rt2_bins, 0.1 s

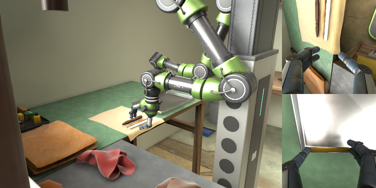R 556 -290 47, 0 0 -100, -17 99 0, 98, tips 0 -58 146, 12 55 147, -12 59 146. L 272 234 72, 64 0 -77, -77 1 -64, 48, tips 0 33 146, 12 -32 147, -12 -32 146. Base. Camera -468 974 534, 66 -69 -30, -72 -69 -1

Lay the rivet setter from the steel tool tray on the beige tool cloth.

0 128 128 128 128 128 128 92 128 131 128 128 126 128 128 126 128 128 128 128 128 128 128 157 128 128 128 128 128 128 128 128 128 128 128 128
